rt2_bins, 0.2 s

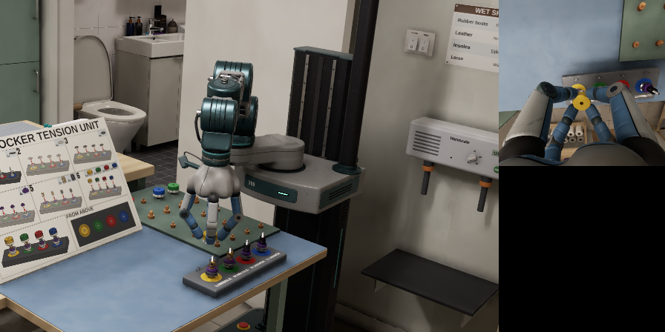R 649 212 117, -1 -1 -100, -63 78 0, 27, tips 0 -23 157, 23 0 157, 0 22 157, -23 0 157. Base. Camera 1753 1059 722, -78 -54 -31, -59 80 9

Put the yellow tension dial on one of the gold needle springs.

0 135 139 123 128 128 128 236 128 128 128 128 128 128 128 128 128 128 128 128 128 128 128
